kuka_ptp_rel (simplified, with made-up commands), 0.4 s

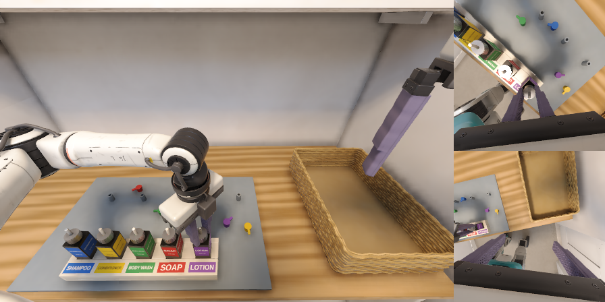R joints 140 36 -112 96 -50 97 -125, 405 -173 392, 0 0 -100, 0 -100 0, 128. L joints 78 48 -80 129 -95 96 152, 340 167 135, 0 0 -100, 95 -31 0, 30. Torso joints 402. Base. Head 20 37. Camera 152 30 565, 75 27 -60, 34 -94 0

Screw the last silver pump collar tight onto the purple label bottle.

R: PTP_REL {A1 0.10, A2 -0.10, A3 0.08, A4 -0.31, A5 0.12, A6 0.25, A7 -0.11}
L: PTP_REL {A1 1.03, A2 0.04, A3 -0.71, A4 -0.05, A5 0.60, A6 -0.36, A7 -11.66}
L: GRIP(20.7)
SET_torso({t1 -1.9})
